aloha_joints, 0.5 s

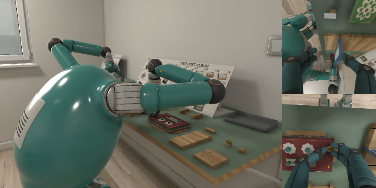R joints 113 50 -54 132 -78 103 -165, 340 -60 44, 0 1 -100, -6 100 1, 7, tips 0 -13 145, 12 11 146, -12 10 146. L joints 84 140 -49 130 -15 71 7, 306 269 148, -3 -64 -77, 100 -4 0, 62, tips 0 40 146, 12 -39 147, -12 -39 147. Torso joints 317. Base. Camera -255 -822 378, 55 80 -24, 83 -56 0
[1.465, 2.451, -0.858, 2.271, -0.269, 1.231, 0.114, 0.49, 0.000, 0.040, 0.146, 0.012, -0.039, 0.147, -0.012, -0.039, 0.147, 1.966, 0.874, -0.946, 2.308, -1.367, 1.796, -2.881, 0.06, 0.000, -0.013, 0.145, 0.012, 0.011, 0.146, -0.012, 0.010, 0.146, 0.317, 0.000, 0.000, 0.000]

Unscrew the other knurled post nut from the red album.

[1.465, 2.451, -0.858, 2.271, -0.269, 1.230, 0.113, 0.49, 0.000, 0.040, 0.146, 0.012, -0.039, 0.147, -0.012, -0.039, 0.147, 1.983, 0.882, -0.957, 2.307, -1.359, 1.785, -2.637, 0.13, 0.000, -0.019, 0.145, 0.012, 0.016, 0.147, -0.012, 0.015, 0.147, 0.317, 0.000, 0.000, 0.000]
